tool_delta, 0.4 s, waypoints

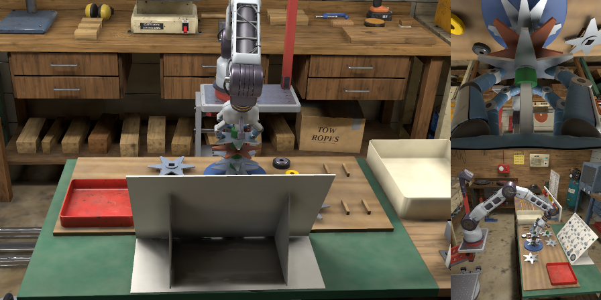R 54 689 1423, -4 81 58, -100 0 -6, 60, tips 18 -38 147, 18 38 146, -18 16 143, -18 -16 142. Base. Camera 844, 1 47 89, 100 -3 0

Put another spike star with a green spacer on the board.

R496500495500500500485t500518497i500475495m500497499r500503499
